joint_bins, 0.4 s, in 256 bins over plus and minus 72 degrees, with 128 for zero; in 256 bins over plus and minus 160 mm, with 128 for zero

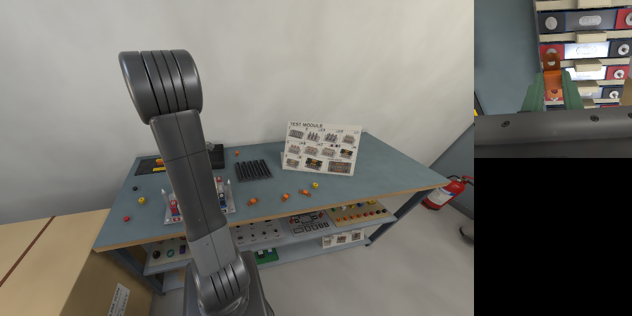R joints -18 27 95 0 59 106, 490 71 164, 0 0 -100, -100 -4 0, 21. Torso joints 530. Base. Head -11 38. Camera -84 -16 684, 77 -15 -62, -19 -98 0

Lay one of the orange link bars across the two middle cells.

128 132 131 128 121 129 35 128 128 128 128 128 128
